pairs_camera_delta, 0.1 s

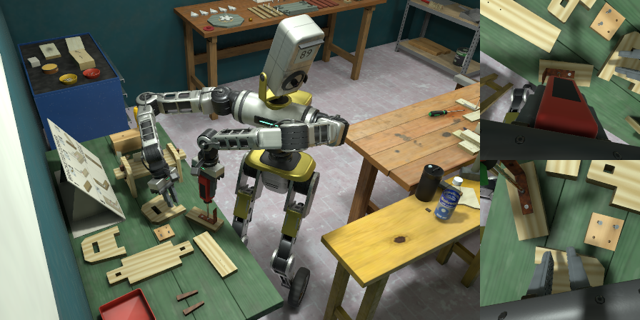R -249 155 1531, 25 85 47, -52 53 -67, 20. L -117 106 1461, -7 82 57, -78 -41 48, 42. Base. Camera 1988, 1 -78 -63

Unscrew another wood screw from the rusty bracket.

R: position x=-1 y=+1 z=+0 rotation rx=+0.1 ry=+0.1 rz=-0.1 | L: position x=+0 y=+14 z=+10 rotation rx=+0.2 ry=-0.2 rz=-0.3 grip=-10 | base forward=+0 left=+0 turn_left=+0.0
